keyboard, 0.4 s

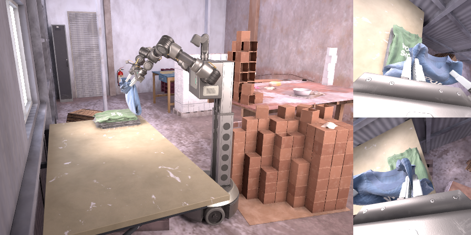R -423 334 2334, -55 79 -28, -32 11 94, 6. L -356 337 2142, -69 72 10, -30 -40 86, 7. Base. Camera 1467, 0 27 96, 100 0 0

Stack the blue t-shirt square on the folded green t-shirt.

R> a8 f18 s4 i1 j1 x2 L> a10 f18 s5 j1
